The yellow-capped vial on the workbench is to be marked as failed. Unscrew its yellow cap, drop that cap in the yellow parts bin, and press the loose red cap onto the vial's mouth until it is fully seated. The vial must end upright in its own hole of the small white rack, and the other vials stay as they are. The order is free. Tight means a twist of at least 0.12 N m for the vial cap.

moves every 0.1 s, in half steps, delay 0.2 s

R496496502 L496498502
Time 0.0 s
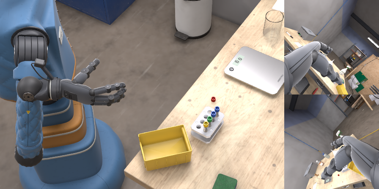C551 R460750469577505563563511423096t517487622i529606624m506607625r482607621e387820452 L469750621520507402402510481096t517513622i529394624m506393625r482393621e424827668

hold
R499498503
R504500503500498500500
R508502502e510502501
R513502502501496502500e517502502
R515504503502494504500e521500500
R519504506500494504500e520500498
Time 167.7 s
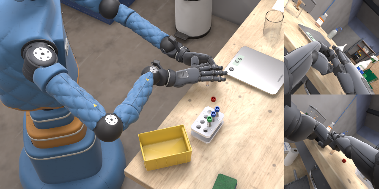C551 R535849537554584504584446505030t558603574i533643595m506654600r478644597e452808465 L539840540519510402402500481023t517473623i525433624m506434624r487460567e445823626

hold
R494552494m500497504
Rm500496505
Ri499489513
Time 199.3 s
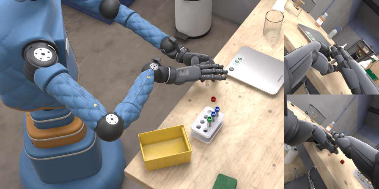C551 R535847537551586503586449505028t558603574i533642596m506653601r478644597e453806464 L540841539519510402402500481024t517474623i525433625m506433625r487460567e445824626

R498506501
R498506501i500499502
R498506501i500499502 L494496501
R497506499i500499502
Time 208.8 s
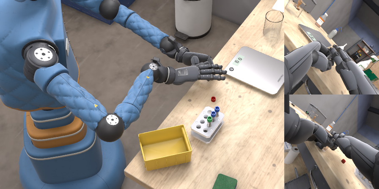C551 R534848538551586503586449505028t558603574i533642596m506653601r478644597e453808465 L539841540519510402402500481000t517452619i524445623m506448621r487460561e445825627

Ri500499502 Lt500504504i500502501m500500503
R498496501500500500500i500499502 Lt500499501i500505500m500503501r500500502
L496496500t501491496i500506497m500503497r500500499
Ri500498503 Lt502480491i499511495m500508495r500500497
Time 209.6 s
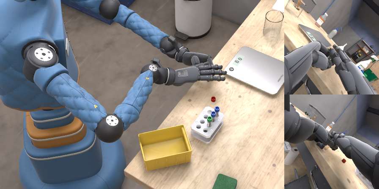C551 R534848538553585504585447504029t558603574i533644595m506653601r478644597e453809465 L539841540519510402402500481000t517453621i524445624m506450622r487460563e445825627

R498482501 Lr500500497
R499470503 Lt504477488
R499454503498500501500i500500499 Lr500499497
R500440504498500505500i500501498
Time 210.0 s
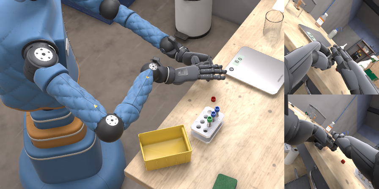C551 R534845538552585503585448504028t558603574i533641598m506653601r478644597e453807465 L539841540519510402402500481000t517453621i524446624m506450622r487460559e445825627

R504434507498500513500
R509438513498500522500e526456518 Lm500510494r500499499
R513446516498500530500
R516448516498500533500 Lr500499499
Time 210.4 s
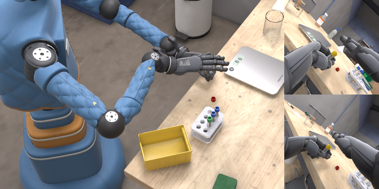C551 R535835539546589502589454505028t558603574i533642597m506653601r478644597e454803465 L539841540519510402402500481000t517453621i524446624m506450622r487459557e445825627

R514450517498500533500
R512450518498500533500
R511452517497498531500
R510458515496498527500
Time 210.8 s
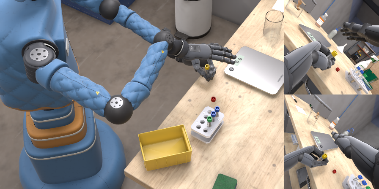C551 R538824542522597501597478506028t558603574i533642596m506653601r478644597e461793472 L539841540519510402402500481000t517453621i524446624m506450622r486458556e445825627

R509466513498500522500
R506474511500500516500
R501480506499500510500
R499490503
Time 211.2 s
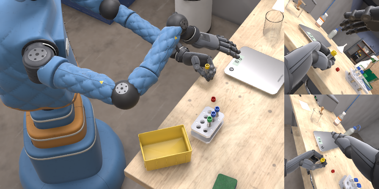C551 R540817545503600500600497507028t558603574i533642596m506653601r478644597e467787481 L539841540519510402402500481000t517453621i524446624m506450622r486458556e445825627

hold
R498498501500500500500
hold
Lt504481490i499513495m500508496r500499499
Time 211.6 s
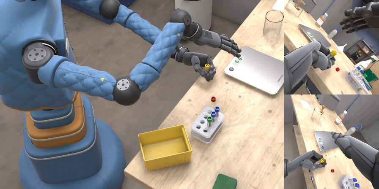C551 R540815545499600499600501507028t558603574i533642596m506653601r478644597e468785483 L539841540519510402402500481000t517453621i524446624m506450622r486458556e445825627

Lt502488494i499508497m500504498r500499498
R496496502 Lt501496498i500504499m500501500r500499498
Lt500504500i500499500m500497501r500499498
Lt499504500m500497501r500500501
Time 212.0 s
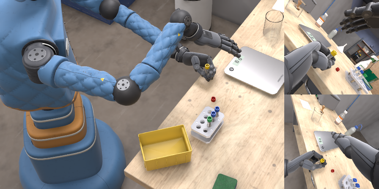C551 R540815545499600499600501507028t558603574i533642596m506653601r478644597e468785483 L539841540519510402402500481000t517454621i524445624m506450623r486457555e445825627

Rt504498501i500498502 Lm500497501r500501504
Rt518481511i499490511m500493507r501489510 Lm500499501r500502505
Rt520453530i498480519m500478517r505448523 Li500501500
Rt498426543i497473520m500469519r508409502 Lt500499501r500501503
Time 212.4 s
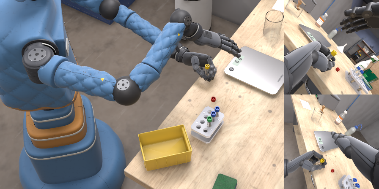C551 R540815545499600499600501507030t566598576i533639600m506651603r478642600e468785483 L539841540519510402402500481000t516458621i524444624m506446624r487458558e445825627

Rt456412539i497474516m500468515r507415461 Lt501499501i500501500
Rt444431520m500476507r503454449 Li500501500
Rt458464504r500489467 Lt501499500
Rt482481496 Lt501498500i500502499m500501499
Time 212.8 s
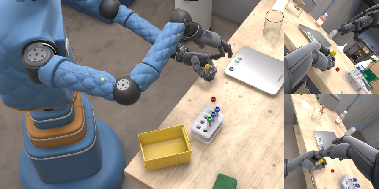C551 R540815545499600499600501507089t540505625i529609622m506613624r487541577e468785483 L539841540519510402402500481000t517458622i524445625m506446624r487459561e445825627

Rt490491497
Lt501493498i500504498m500503498
Lt500499500i500501500m500501500r500500499
hold
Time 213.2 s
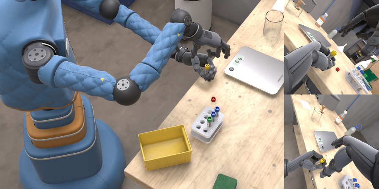C551 R540815545499600499600501507096t518487622i529607623m506607625r487540567e468785483 L539841540519510402402500481000t517457623i524446624m506447624r487459561e445825627

Lr500499500
Lr500500501
Lt501498499i500502499
hold
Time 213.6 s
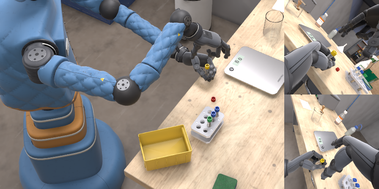C551 R540815545499600499600501507096t517487622i529607623m506607625r487540567e468785483 L539841540519510402402500481000t517458623i524445625m506447624r487458561e445825627

hold
hold
hold
hold
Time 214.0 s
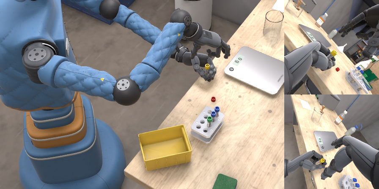C551 R540815545499600499600501507096t517487622i529607623m506607625r487540567e468785483 L539841540519510402402500481000t517457623i524445624m506447624r487459561e445825627

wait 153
R496504502t500512502i499495502m500494500
R496510505t500518502i499489502m500488500
R496512505t500516501i499489501m500489500
R496512505t500511500i499489500m500489500e501502502
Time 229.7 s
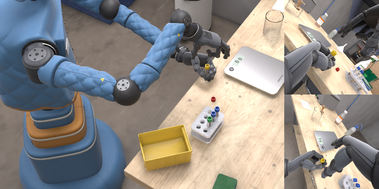C551 R540816545499600499600501507093t517494623i529603624m506604625r487540567e468785483 L539841540519510402402500481000t517457623i524445624m506447624r487459561e445825627

R496512505t500511500i499491500m500489500
R497510504502500499500t500514500i499490500m500488500
R497512504t500514500i499490500m500488500
R497514504t500509500i499491500m500488500
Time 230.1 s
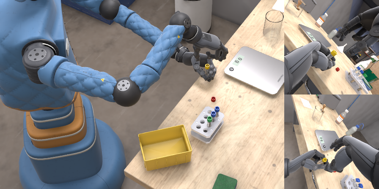C551 R540819546499600499600501507061t517511624i527588625m506588625r487540567e468786483 L539841540519510402402500481000t517457623i524445624m506447624r487459561e445826627

R496512505t500502500i499489500m500489500
R496512505t500501500i500495500m500494500
R496512502i499494500m500496500
R496512502t500505499i500497499m500497499r500500499
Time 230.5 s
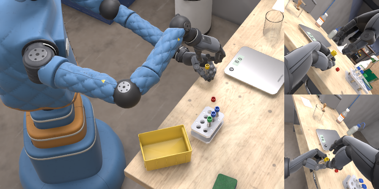C551 R540823547499600500600501507037t517521624i526575625m506573625r487540567e468788483 L539841540519510402402500481000t517457623i524445624m506447624r487459561e445826627

R496510502t500501500m500499500r500499500
R497508504i500499500r500500501
R497506504r500500501
R496506502501500497500
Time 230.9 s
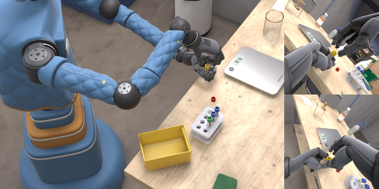C551 R540826547499600500600501507032t517523624i526572625m506571625r487540567e468790483 L539841540519510402402500481000t517457623i524445624m506447624r487459561e445826627

R496506502
R498506501
R498506501
R496506502
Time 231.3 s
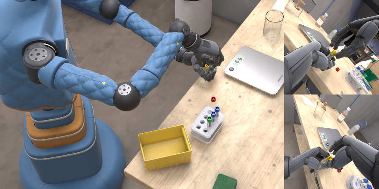C551 R540828547501600500600499507032t517523624i526571625m506571625r487540567e468791482 L539841540519510402402500481000t517457623i524445624m506447624r487459561e445826627

R496506502
R496504502
hold
R496498502
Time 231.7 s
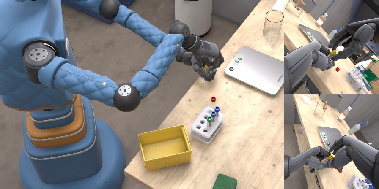C551 R540830547501600500600499507032t517523624i526571625m506571625r487540567e468792482 L539841540519510402402500481000t517457623i524445624m506447624r487459561e445826627

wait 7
Rt500506500i499494500m500494500
hold
Rt500506500i499493500m500494500
Rt500505500i499493500m500494500
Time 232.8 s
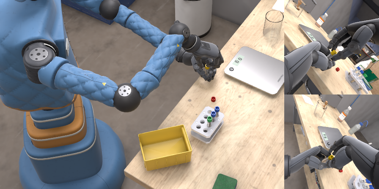C551 R540831547501600500600499507026t517526624i525568625m506568625r487540567e467792482 L539841540519510402402500481000t517457623i524445624m506447624r487459561e445826627

Rt500505500i499493500m500494500
Rt500505500i499493500m500494500
Rt500500499i499493499m500494499
Ri499492499m500499499
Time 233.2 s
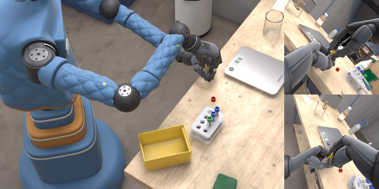C551 R540830547501600500600499507012t517532624i525560625m506561625r487540567e468792482 L539841540519510402402500481000t517457623i524445624m506447624r487459561e445826627

R498496501t500508498i500497499m500497498r500500499
Rt501516496i500497498m500496498r500500497
Rm500495498
R496496502i500496498m500493497r500500497
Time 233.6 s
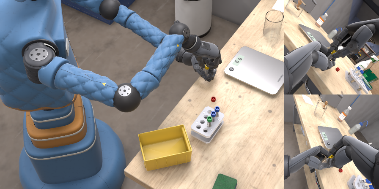C551 R540830547500600500600500507009t517532623i524555625m506559625r487540567e468792482 L539841540519510402402500481000t517457623i524445624m506447624r487459561e445826627

Rt501511497r500500497
Rr500500497
Rr500500497
hold
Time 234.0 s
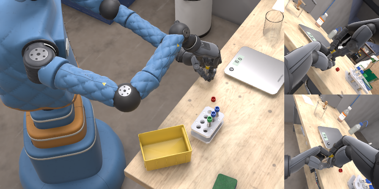C551 R540830547500600500600499507007t517534623i524555624m506560625r487540562e468792482 L539841540519510402402500481000t517457623i524445624m506447624r487459561e445826627

Rr500500497
Lt500501500i500499500m500499500r500500501
Lt500508501i501493501m500492501r500501503
Rr500501499 Lt500517501i501489500m500485500r500501505
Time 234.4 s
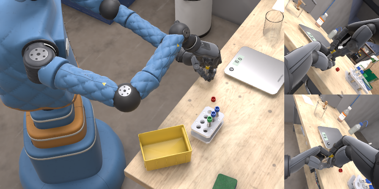C551 R540830547500600500600499507007t517534623i524555624m506560625r487540559e468792482 L539841540519510402402500481000t517458623i524445624m506447624r487459561e445826627

Lt500518501i501486500m500484500
Lr500500503
Rr500501499
hold
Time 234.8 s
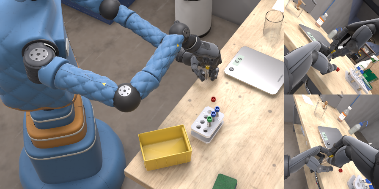C551 R540830547501600500600499507007t517534623i524555624m506560625r487541558e468792482 L539841540519510402402500481029t517476624i526431624m506430624r487460566e445826627

hold
hold
hold
R497490499 L496496500
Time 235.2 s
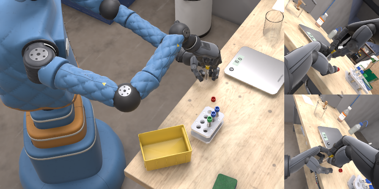C551 R540830547501600500600499507007t517534623i524555624m506560625r487542557e468792482 L539841540519510402402500481032t517477624i526429624m506429624r487460567e445826627

R496486493 L496494497
R498488483 L498494496
R498494476 L498494496
R499496473 L496496497
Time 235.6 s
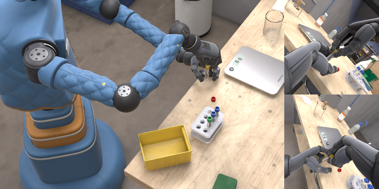C551 R540829546501600500600499507007t517534623i524555624m506560625r487542557e467791481 L539841540519510402402500481032t517477624i526429624m506429624r487460567e445825626

R499498473 L496496497
R500500479 L496494497
R499502485 L496494497
hold
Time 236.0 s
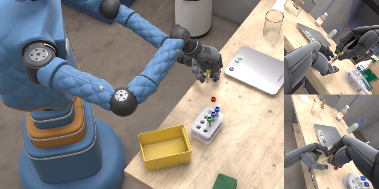C551 R540829540501600500600499507007t517534623i524555624m506560625r487542557e465792478 L540841538519510402402500481032t517477624i526429624m506429624r487460567e445823624

R497498499
hold
hold
hold
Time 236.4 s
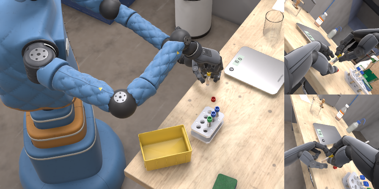C551 R540830538501600500600499507007t517534623i524555624m506560625r487542557e464792476 L541840538519510402402500481032t517477624i526429624m506429624r487460567e446822623

hold
L492496502
hold
hold
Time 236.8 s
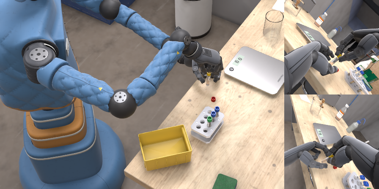C551 R540830538501600500600499507007t517534623i524555624m506560625r487542557e464792476 L540840538519510402402500481032t517477624i526429624m506429624r487460567e446822623

hold
R498496501
R499498498e502494504
R499500498
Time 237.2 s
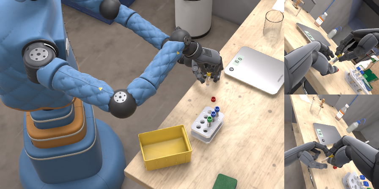C551 R540830538500600500600499507007t517534623i524555624m506560625r487542557e464792476 L540841538519510402402500481032t517477624i526429624m506429624r487460567e445822623

R499500498
R498500501
hold
R496498505
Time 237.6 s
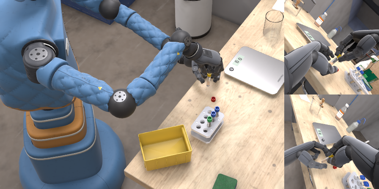C551 R541830537500600500600500507007t517534623i524555624m506560625r487542557e464791476 L540841538519510402402500481032t517477624i526429624m506429624r487460567e445822623

hold
R495498503
hold
hold
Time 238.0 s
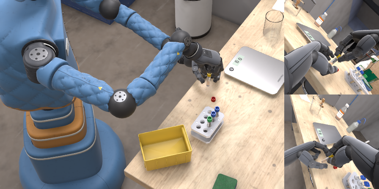C551 R540830538501600500600499507007t517534623i524555624m506560625r487542557e464791476 L540841538519510402402500481032t517477624i526429624m506429624r487460567e445822623

Rt501508497i500498499m500493497r500501500
Rt500503499i500499500m500498499
Rt500499500i500501500m500501500r500499500
Rt500499500i500501500m500502500r500499500
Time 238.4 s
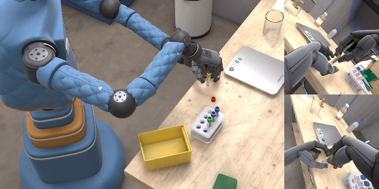C551 R540831538501600500600499507008t517533623i524556624m506560625r486543557e464792476 L540841538519510402402500481032t517477624i526429624m506429624r487460567e445822623

Rt500499500i500502500m500502500
Rt500498500i500502500m500502500
Rt500495500i501508500m500505500r500500502
Rt500492500i501512500m500508500r500499505
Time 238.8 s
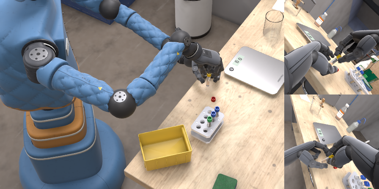C551 R540831538501600500600499507012t517532623i524557624m506562625r487542557e464792476 L540841538519510402402500481032t517477624i526429624m506429624r487460567e445822623

Rr500498506
Rr500499506
Rr500500505
hold
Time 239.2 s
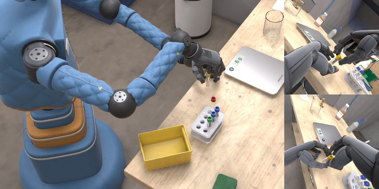C551 R540831538501600500600499507030t517524623i526569624m506570625r487540563e464792476 L540841538519510402402500481032t517477624i526429624m506429624r487460567e445822623

hold
hold
R498480501 Lt500498500
R496466502 Lt500492499i500502500m500503500r500500499
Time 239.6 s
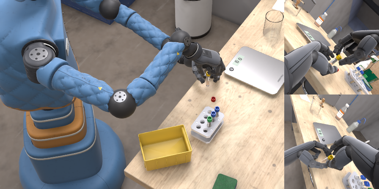C551 R540831538501600500600499507030t517523623i526570624m506570625r487540566e464792476 L540841538519510402402500481032t517477624i526429624m506429624r487460567e445822623

R495462503500500496500 Lt500497500m500502500r500500499
R494468501501500488500 Lt500496499
R492480498500500479500 Lt501489497i500505499m500505498r500500498
R490494499502500474500 Lt500499500i500501500m500501500r500500501
